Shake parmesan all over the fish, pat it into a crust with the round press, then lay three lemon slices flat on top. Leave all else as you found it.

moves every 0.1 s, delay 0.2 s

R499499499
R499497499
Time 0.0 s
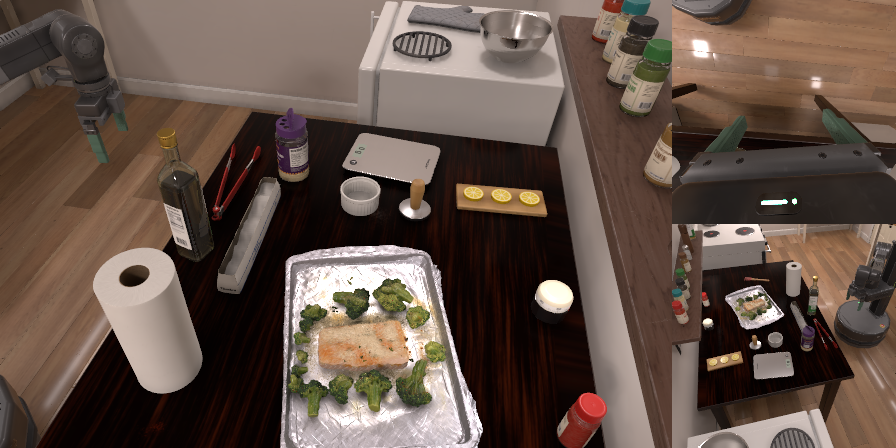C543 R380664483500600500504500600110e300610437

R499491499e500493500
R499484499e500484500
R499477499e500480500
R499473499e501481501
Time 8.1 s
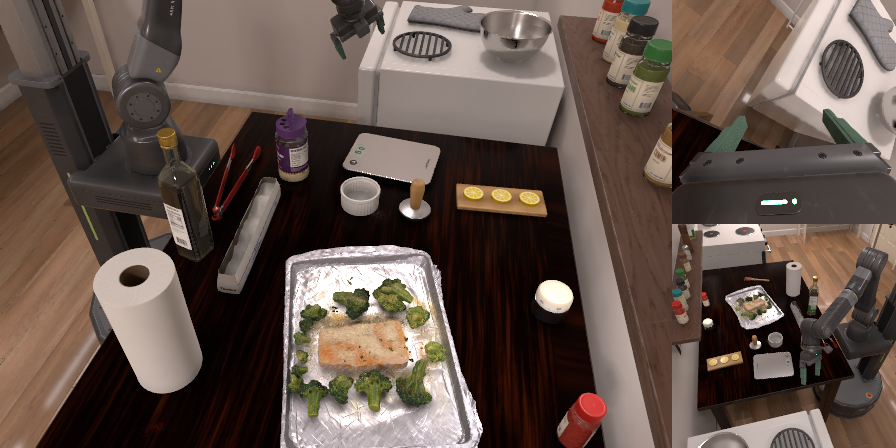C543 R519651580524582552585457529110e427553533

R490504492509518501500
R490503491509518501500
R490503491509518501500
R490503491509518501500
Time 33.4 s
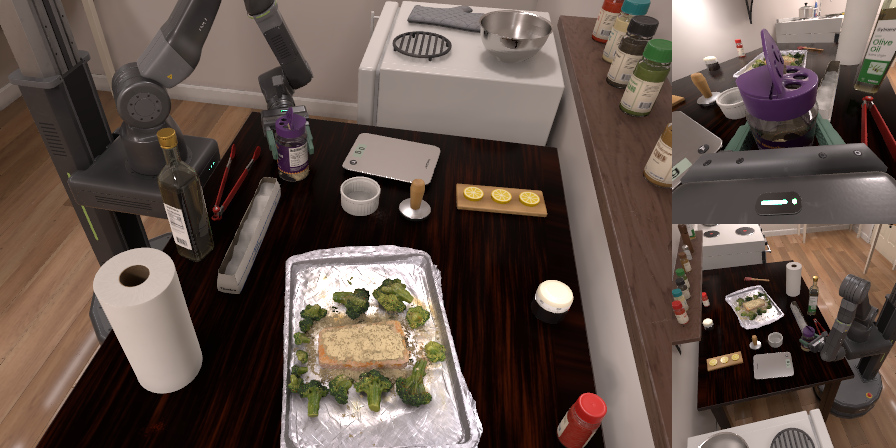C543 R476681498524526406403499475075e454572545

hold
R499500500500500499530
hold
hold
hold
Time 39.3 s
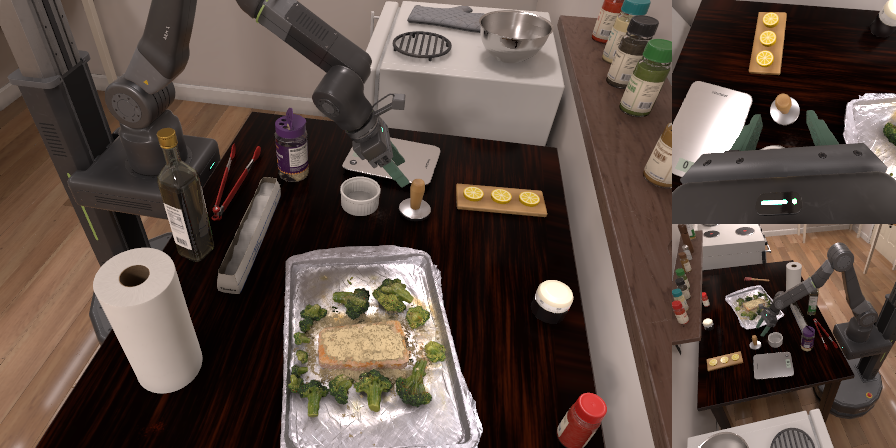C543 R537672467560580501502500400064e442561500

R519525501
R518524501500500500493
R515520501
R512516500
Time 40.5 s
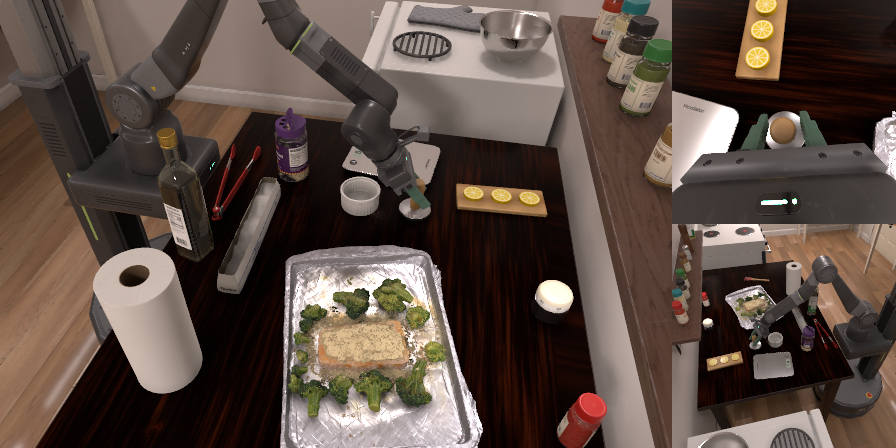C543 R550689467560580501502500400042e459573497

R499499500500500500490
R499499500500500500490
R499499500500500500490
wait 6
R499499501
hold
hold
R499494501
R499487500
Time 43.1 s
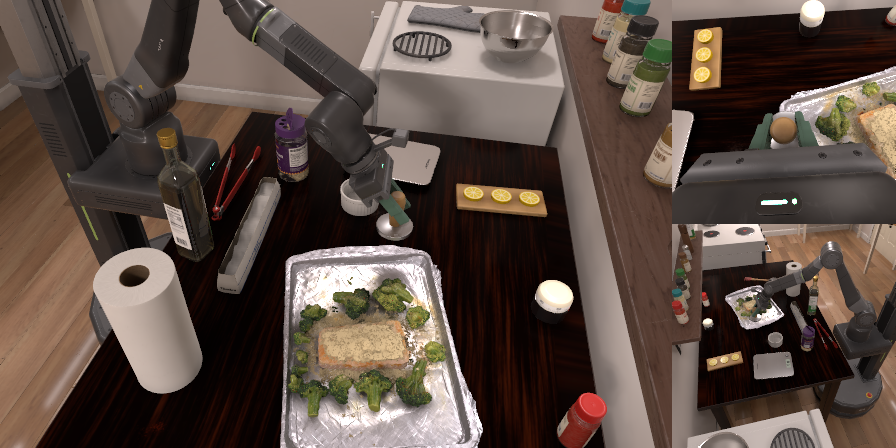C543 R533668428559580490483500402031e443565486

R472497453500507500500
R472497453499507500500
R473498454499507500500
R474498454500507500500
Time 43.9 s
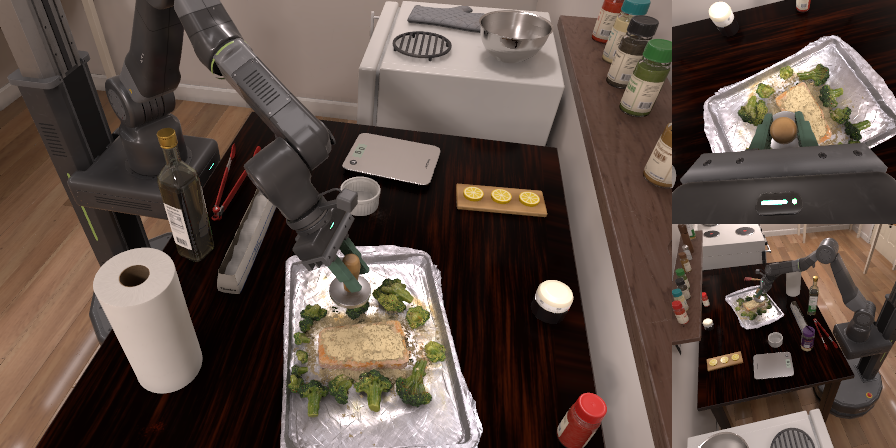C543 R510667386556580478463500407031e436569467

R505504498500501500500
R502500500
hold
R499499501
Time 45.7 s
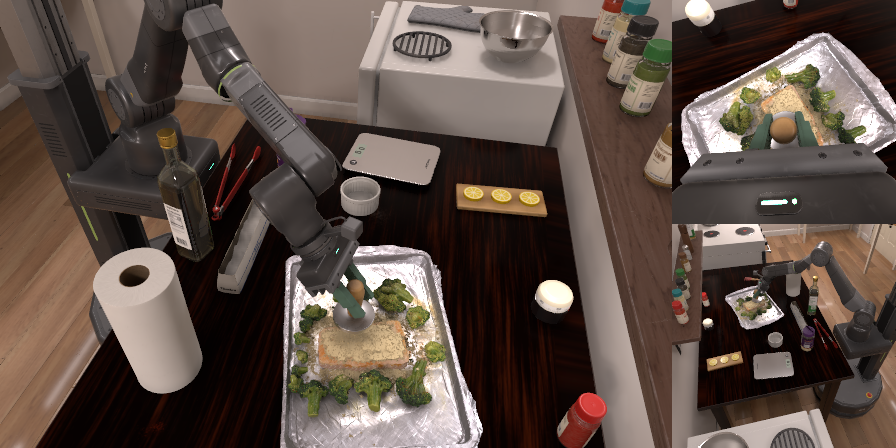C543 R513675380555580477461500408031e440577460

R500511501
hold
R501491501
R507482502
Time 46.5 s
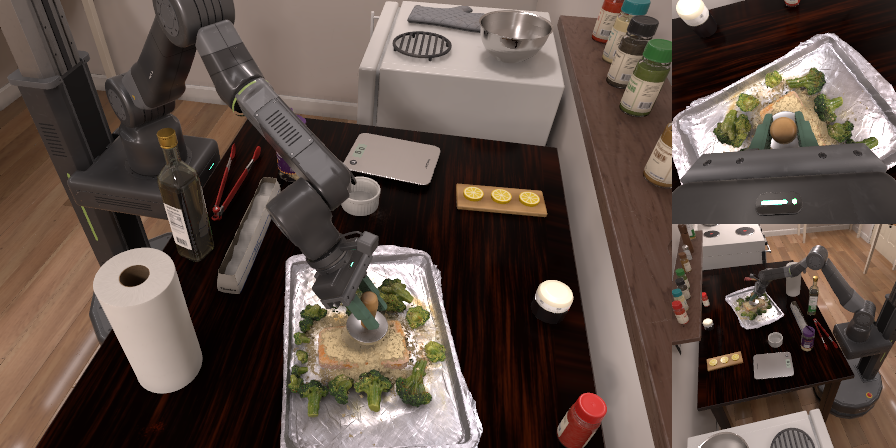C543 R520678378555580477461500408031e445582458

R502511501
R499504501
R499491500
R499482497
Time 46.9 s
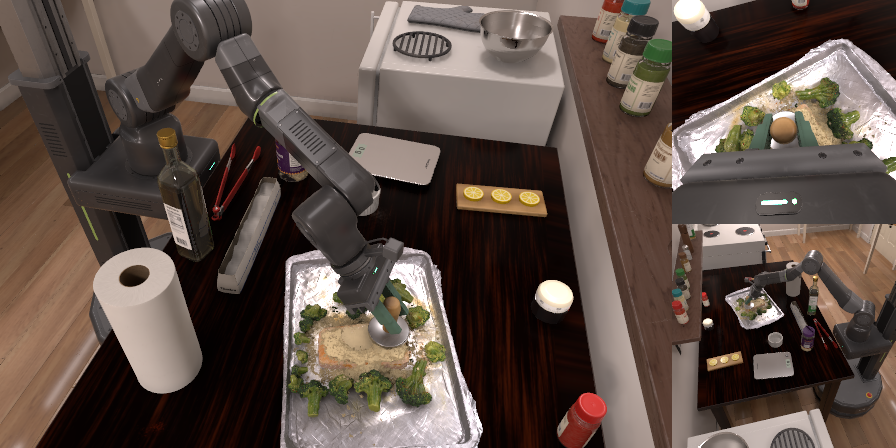C543 R528683379555580477461500408031e450587458

R500483487
R501494480
R501508484
R500514493
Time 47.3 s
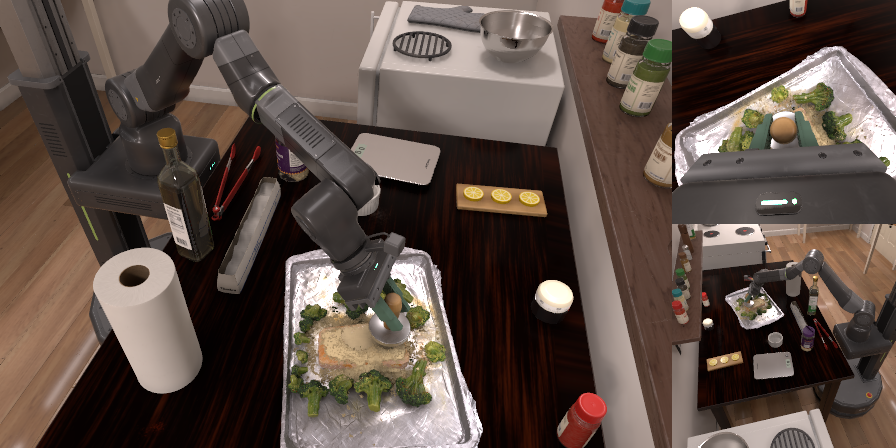C543 R528679376555580477461500408031e449586457

R499512499
hold
R496491501
R492481501
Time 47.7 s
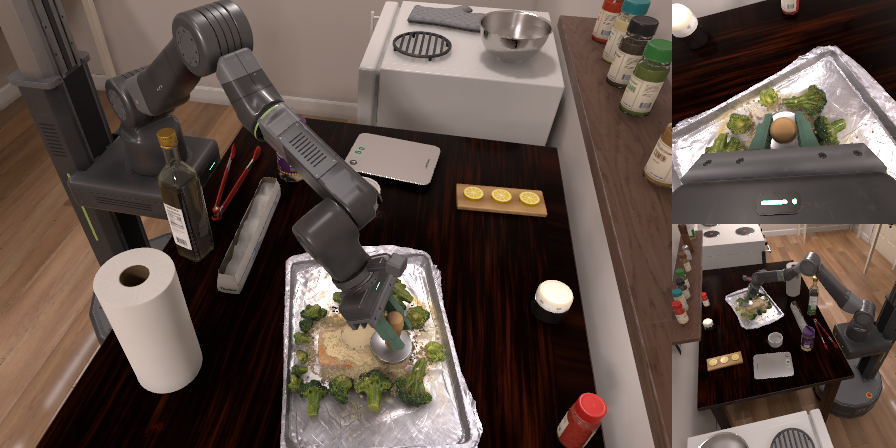C543 R528683371555580477461500408031e450591453

R478482499
R465493498
R472507498
R487515500
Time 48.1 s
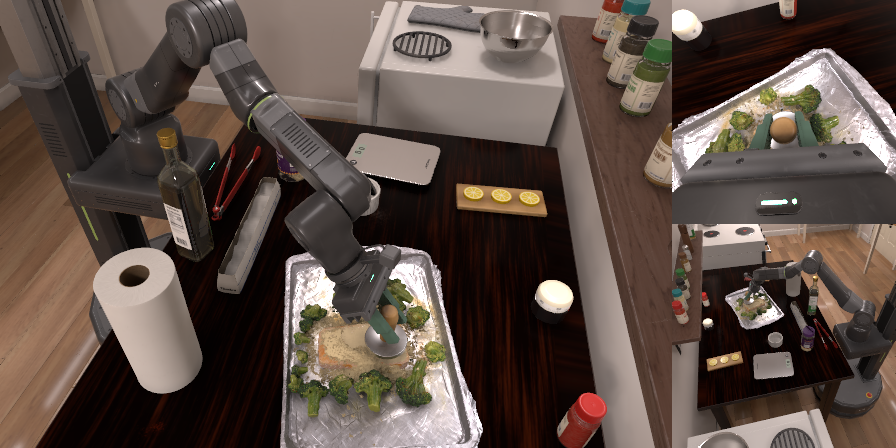C543 R524679371555580477461500408031e447587454

R497514501
hold
R496491501
R492482501
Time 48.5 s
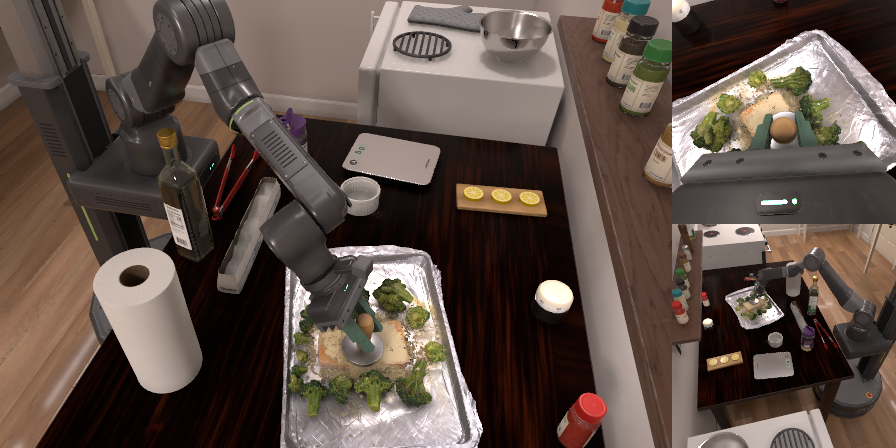C543 R516683370555580477461500408031e444586453

R478483500
R465493498
R472506498
R487515500
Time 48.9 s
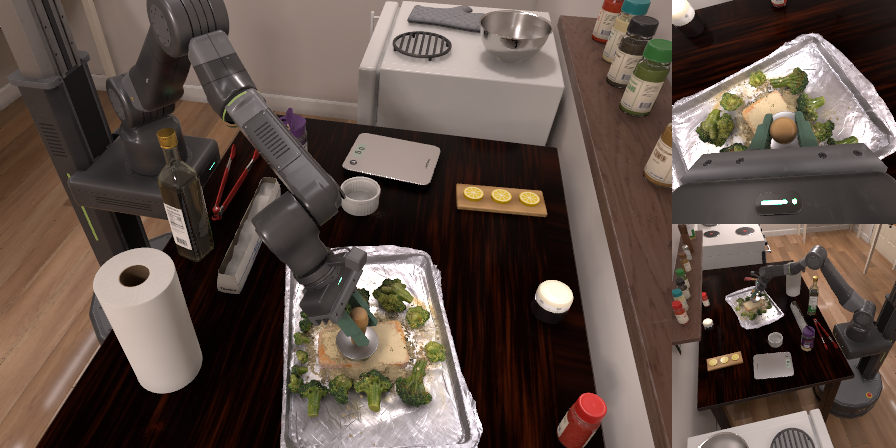C543 R512679370555580477461500408031e441582454

R497514501
R499504501
R499490503
R499481506
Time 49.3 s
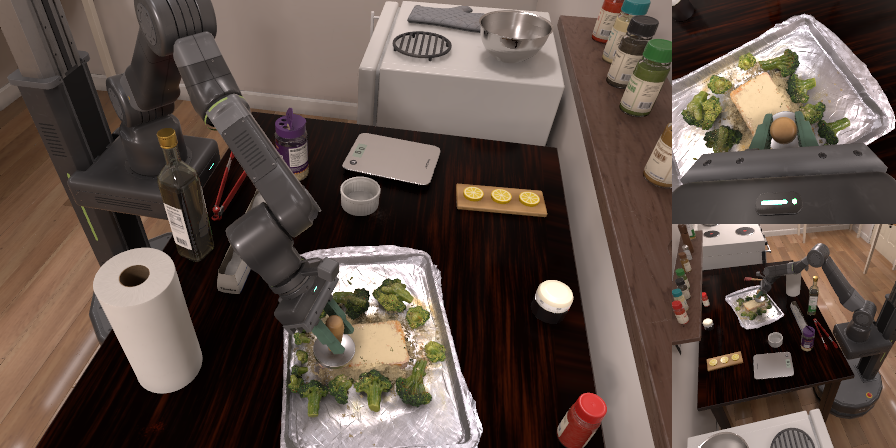C543 R504684369555580477461500408031e438582452

R498483515
R497494522
R498507517
R499515509
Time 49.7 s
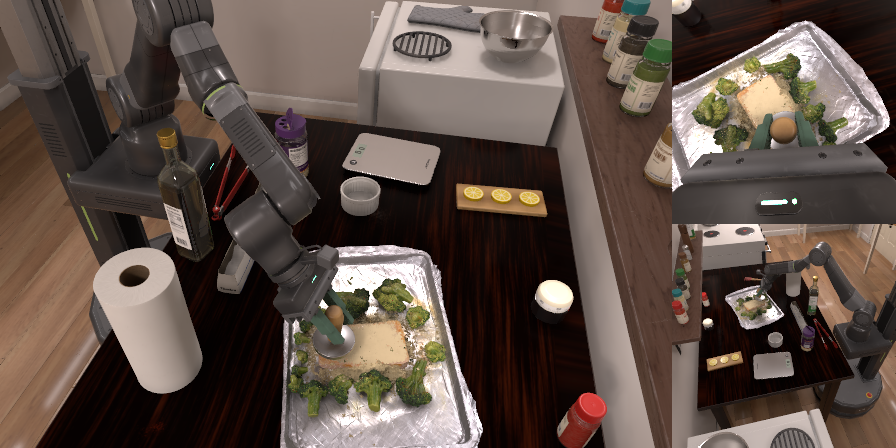C543 R504679373555580477461500408031e436578455

R499513503
R499506501
hold
hold
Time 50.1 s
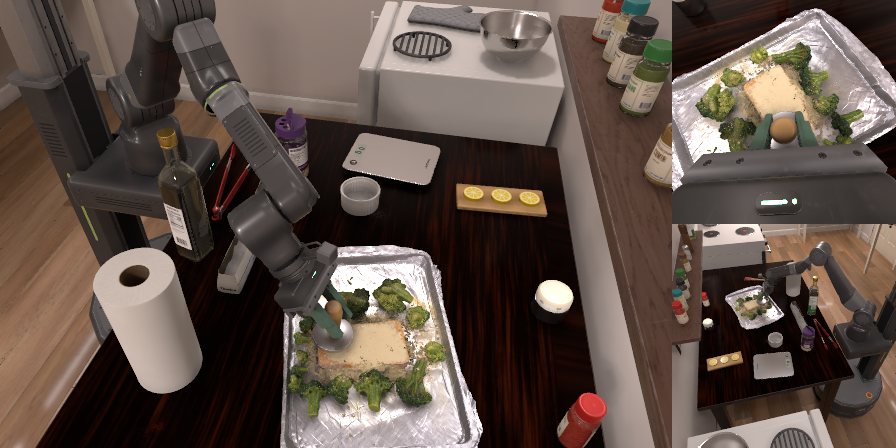C543 R504683377555580477461500408031e437578456

hold
hold
hold
hold
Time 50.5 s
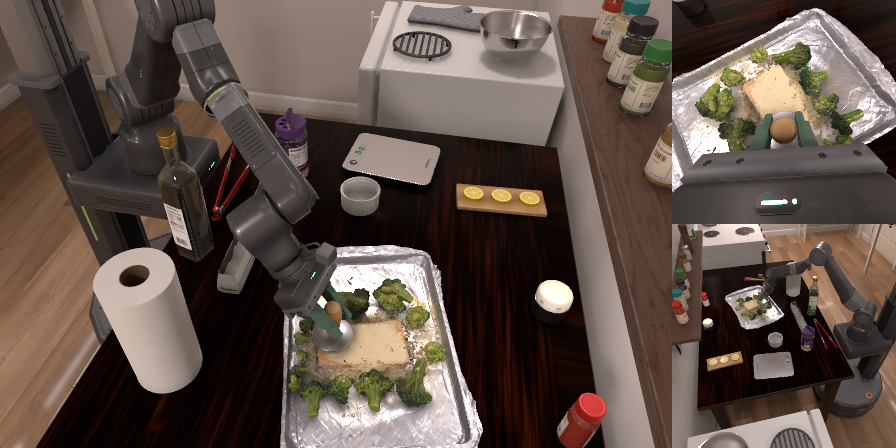C543 R503684377555580477461500408031e437578456

hold
hold
R500497501
R500490502
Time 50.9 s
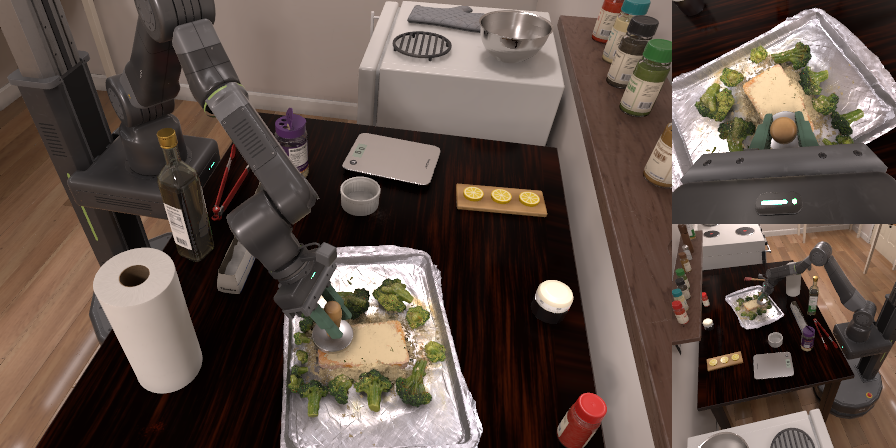C543 R503684377555580477461500408031e437578456

R502477505500499500500
R504466512
R512469526499497500500
R520480540499495500500
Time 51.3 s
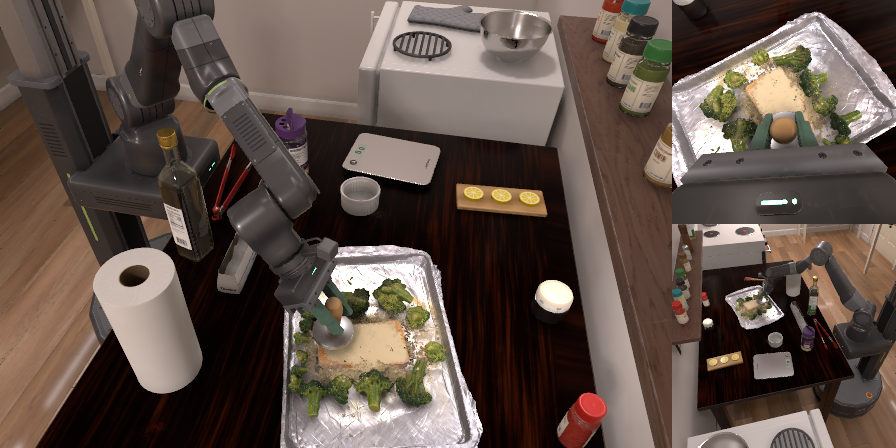C543 R504680378555580478462500408031e436576458

R524487547500494499500
R523489549500494499500
R523491549500494500500
R524493549500494500500
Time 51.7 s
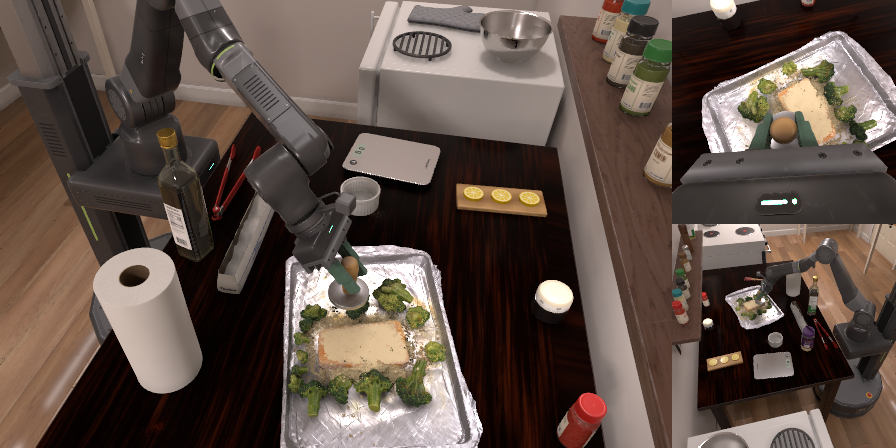C543 R512670393557580481468500405031e436569468

R524496549500494500500
R523497549501493500500
R523499549501493500500
R524501548500494500500
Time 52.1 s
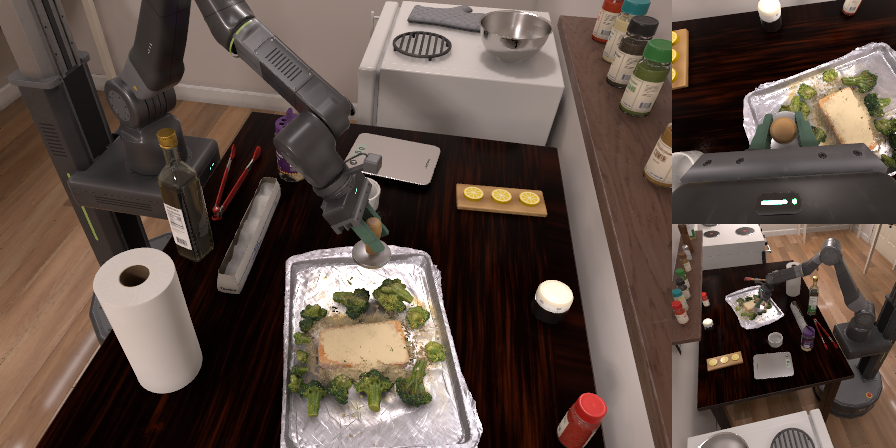C543 R523668414558580485476500403031e438565479

R524503549500494500500
R523505549500493500500
R523507548500493499500
R523509548500493499500
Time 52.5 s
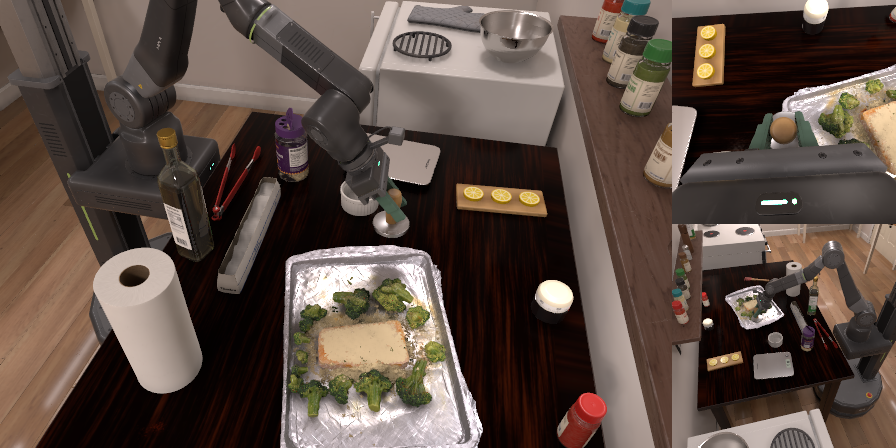C543 R534669435559580492486500401031e443564488

R523511548500493500500
R522513546500494500500
R517521536500495500500
R510529524
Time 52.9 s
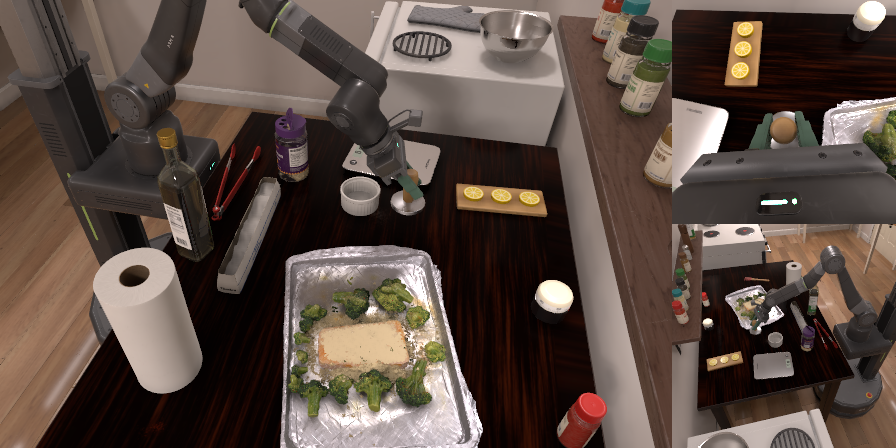C543 R545673456560580498497500400031e449566495

R505528512500498500500
R501521504
R499513500
R498508499500500499527
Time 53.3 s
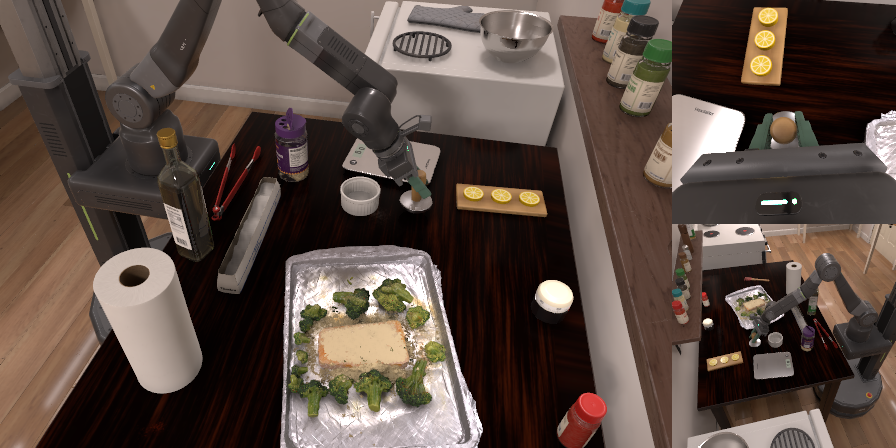C543 R551685468560580501502500400031e457571498

hold
hold
hold
hold
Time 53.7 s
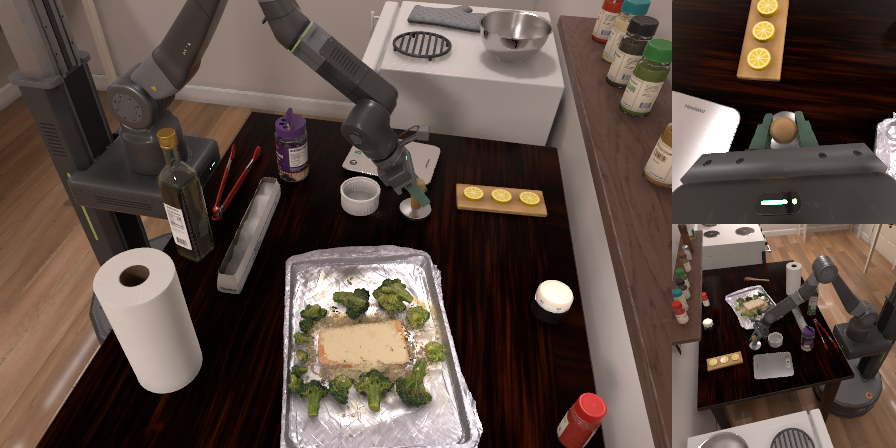C543 R551689468560580501502500400039e459573497

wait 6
R500500500
hold
R499499500
hold
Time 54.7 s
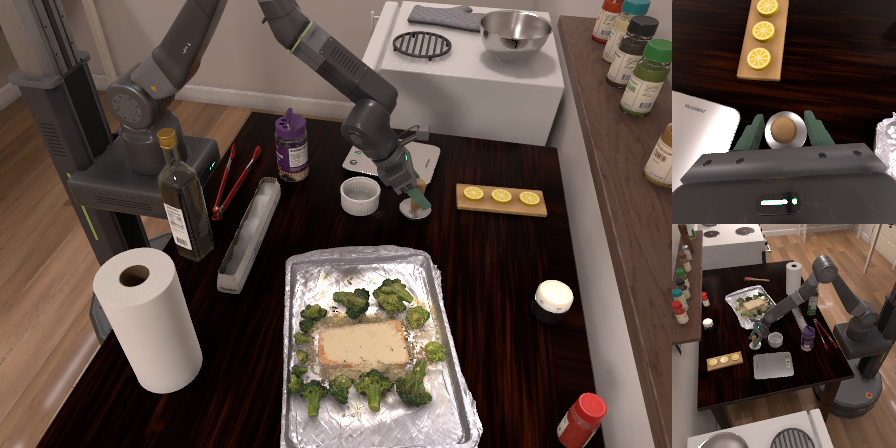C543 R551689468560580501502500400058e459573497

hold
R497495500
R494490500
R488481500
R484473500
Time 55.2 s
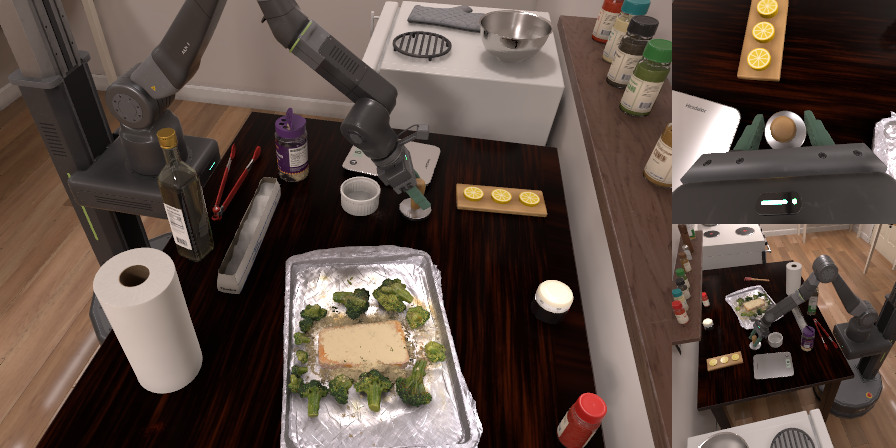C543 R550688467560580501502500400058e458573497

R481465500500500501500
R485461501500500502500
R508466507500497502500
R534476513500493503503
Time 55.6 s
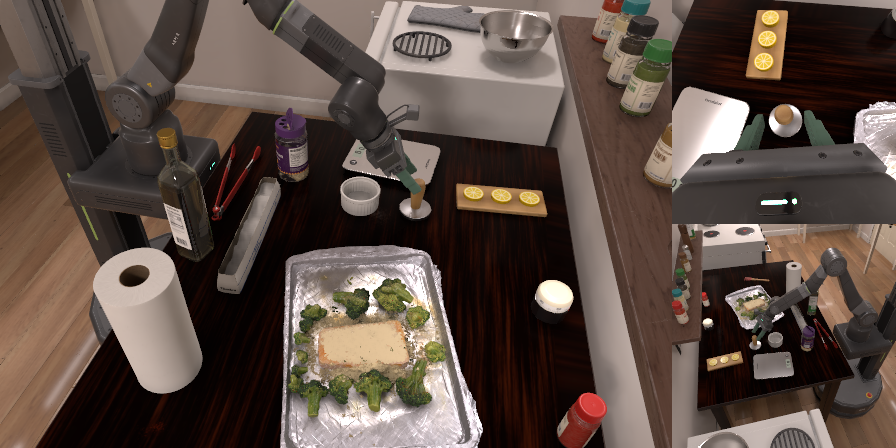C543 R543675467559580501502500400058e449565499

R548488515500492504500
R550495515500492504500
R549504514499492503500
R546512513499492503500
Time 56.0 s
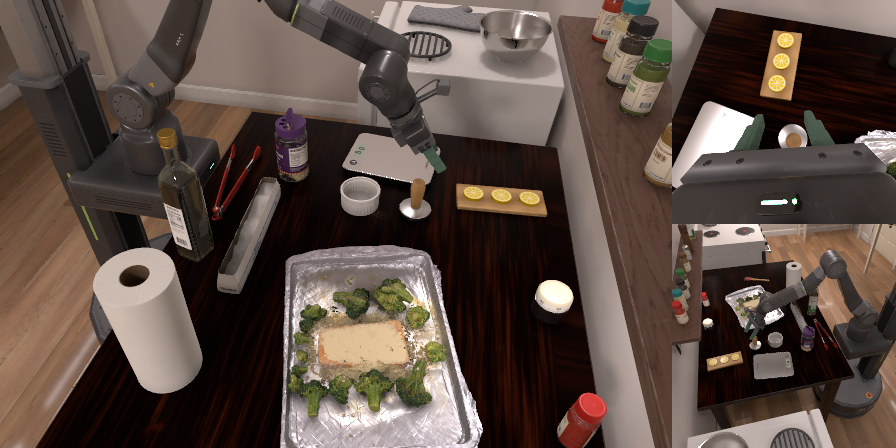C543 R558666473555583506512500401061e452567502

R538522510500493502500
R529529507500495502500
R516526504500497501500
R505518502
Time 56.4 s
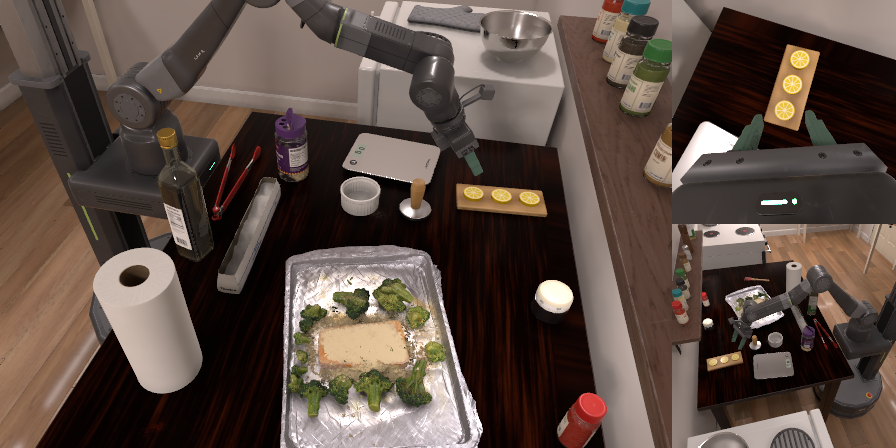C543 R577674477549586512522500403061e468581501

R500508500
R499503500
hold
hold
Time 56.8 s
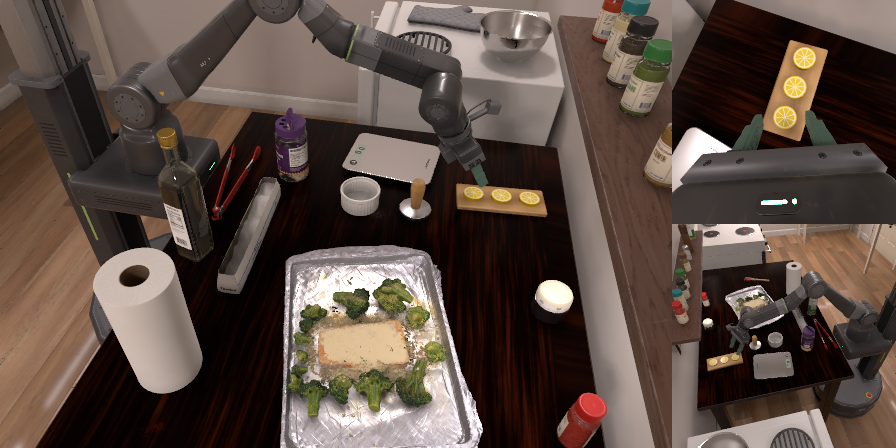C543 R580681478549587513524500403061e473588501

hold
R501503500
R503509501499500500497
R505518502
R507523503
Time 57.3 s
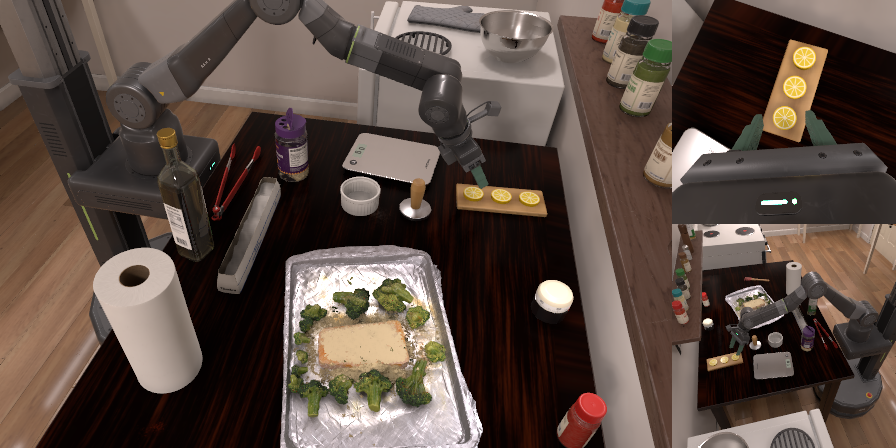C543 R580682478549586512524500403061e474589501

R505523502
R502518502
R500511501500499500497
R499505500
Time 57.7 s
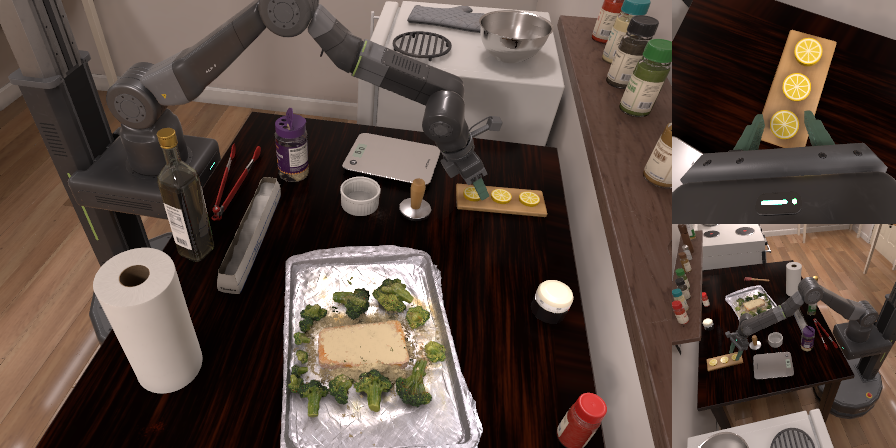C543 R583692479548587512524500403058e478595501

R499502500500500500497
R499500500
R499499500500500500497
hold
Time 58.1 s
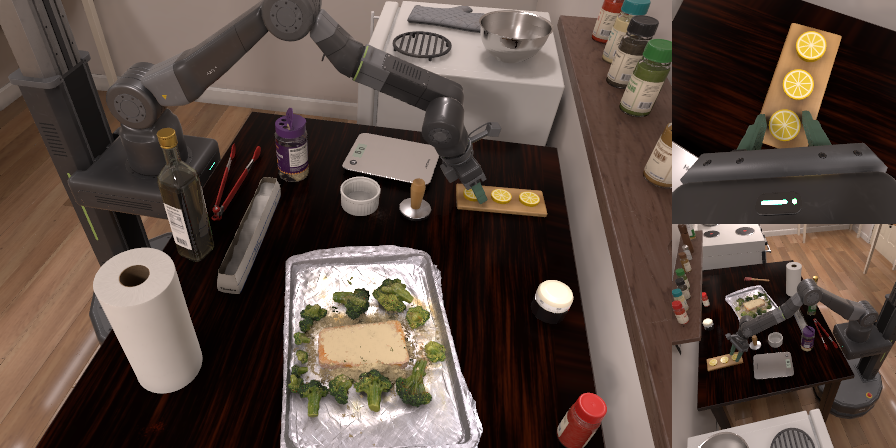C543 R583695479548587512525500403052e479597501

R499499500500500500497
hold
R500497500500500500497
R500493500
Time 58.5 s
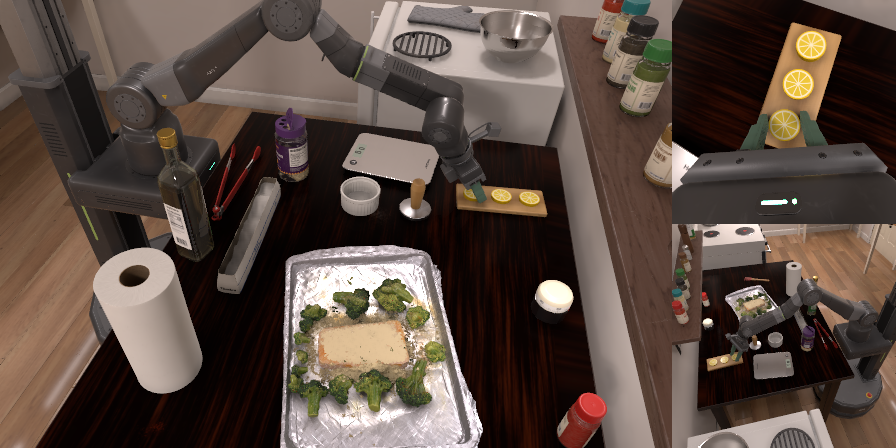C543 R583695479548587512525500403046e479597501

R498485499
R496474495500501499500
R491468487500502500497
R482473473500504500500
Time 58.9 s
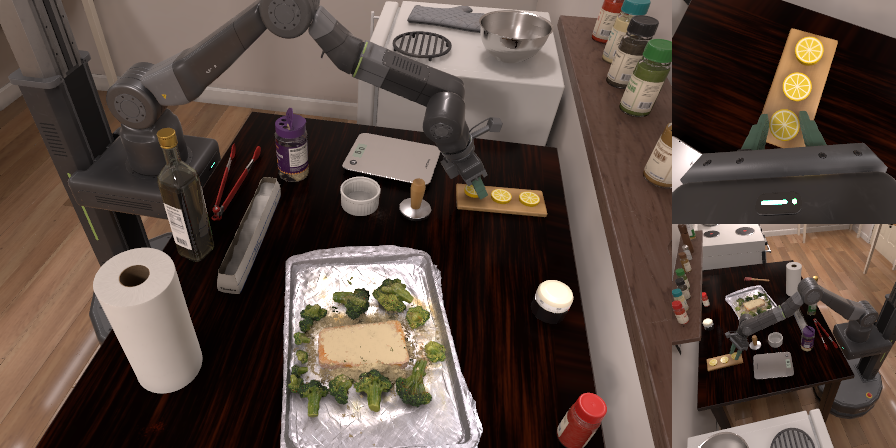C543 R583690479548587512525500403044e478595501

R475481461500505500500
R473484457500506500500
R473485457500506500500
R473487457500506500500
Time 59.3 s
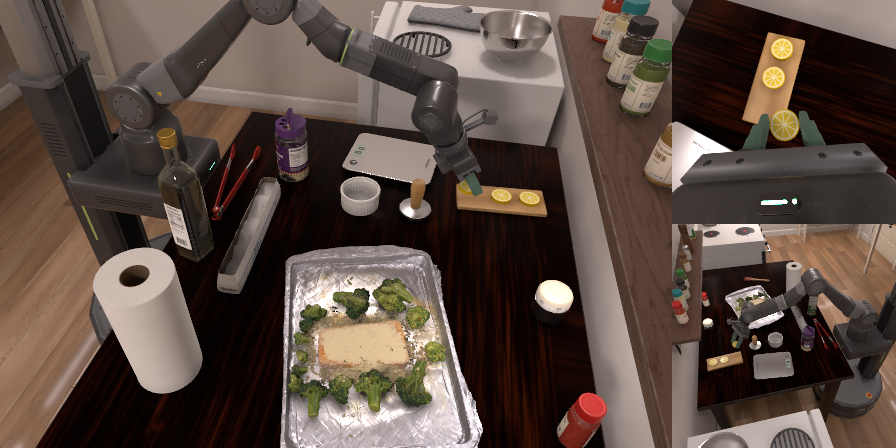C543 R575680465549587509518500402043e472587497

R474488455500507500500
R474490455500507500500
R474491455500507500500
R474494454500507501500
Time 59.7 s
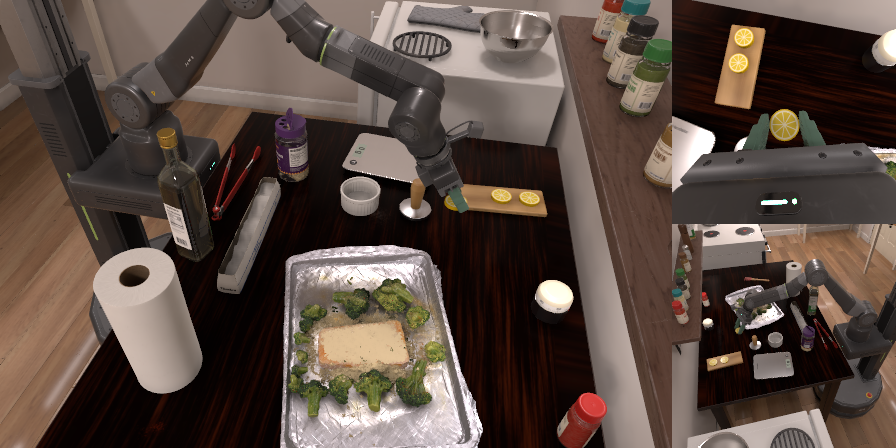C543 R563674446550586504508500400043e464581489

R475497454500506500500
R475499454500506500500
R475500454499507500500
R475500454499507500500
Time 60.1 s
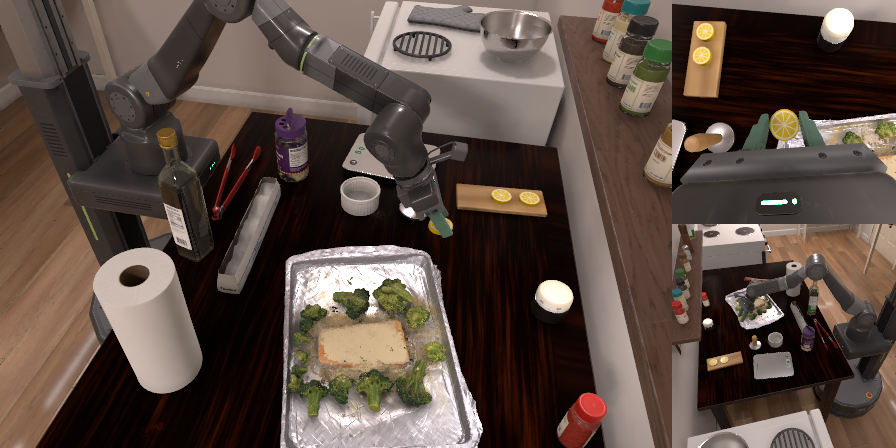C543 R552673425550586500499501400043e459579480

R474501455500507500500
R474502454500507500500
R474503454500507500500
R475503455499507500500
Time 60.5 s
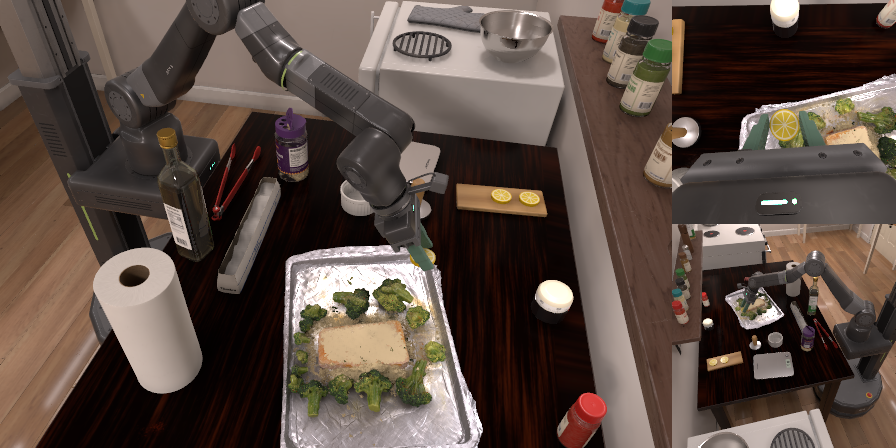C543 R541673405550587494488500401043e454581470

R475504456499506500500
R476509458500505500500
R480517464500504500500
R490528479500503500500
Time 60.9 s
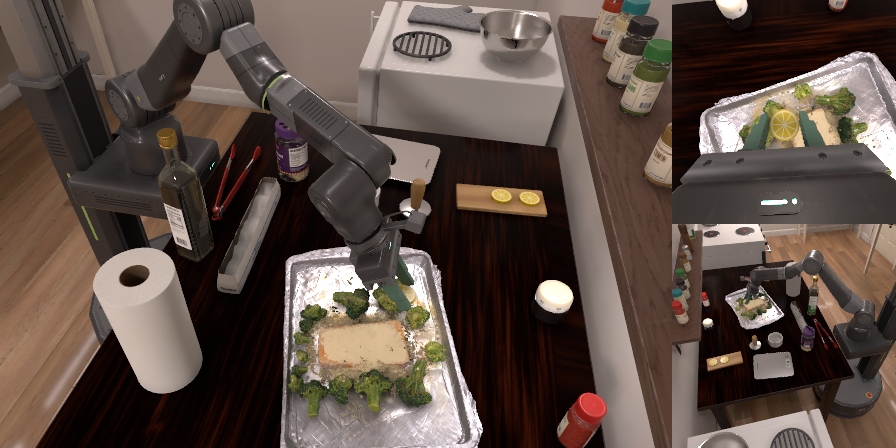C543 R530676384549587489479500402043e451585460

R498531493499502500500
R501525499
R500515501
R500508501500500500500
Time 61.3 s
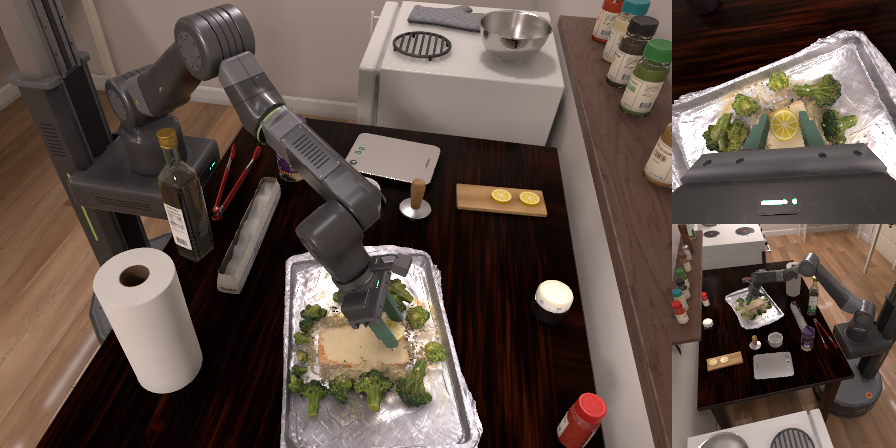C543 R526688376548587487475500403043e451593453

R500505501500500500511
hold
hold
hold
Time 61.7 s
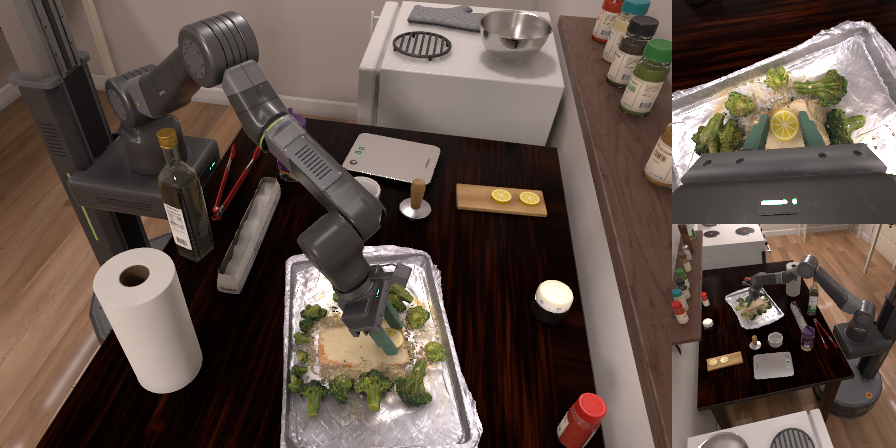C543 R526692376548587487475500403043e452595452

hold
hold
hold
hold
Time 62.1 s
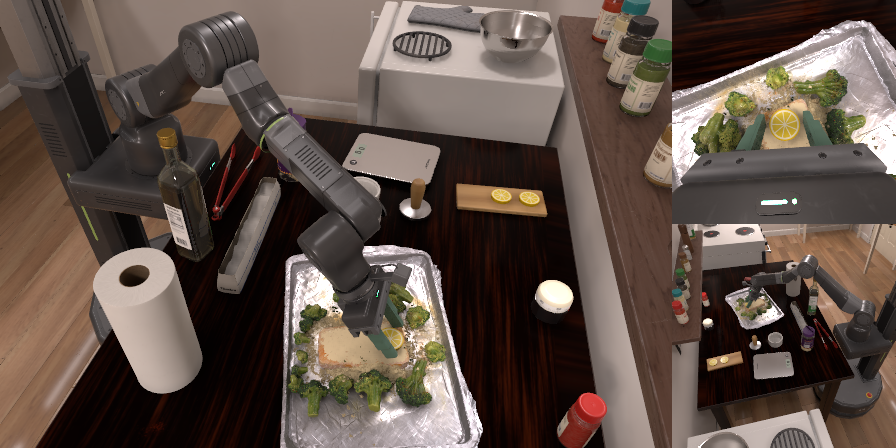C543 R526692376548587487475500403054e452595452

hold
hold
R500498502
hold
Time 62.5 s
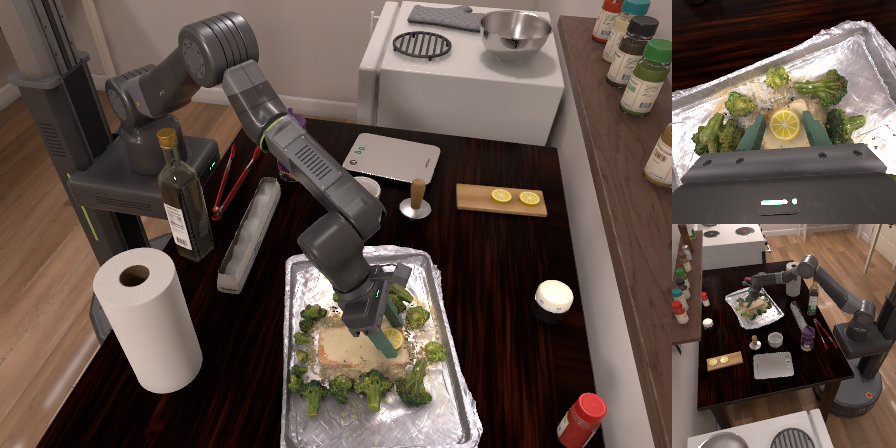C543 R526692376548587487475500403054e452595452

hold
hold
hold
hold
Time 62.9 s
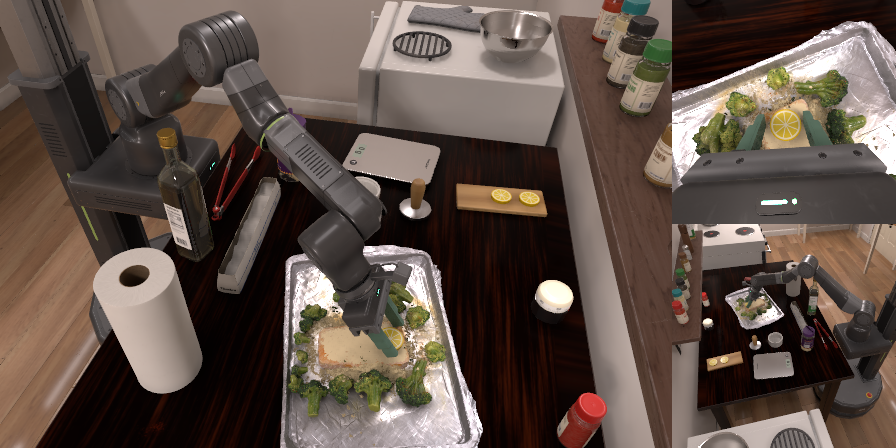C543 R526692376548587487475500403054e452595452

hold
R499494501
R500487502
R502475505500499500500
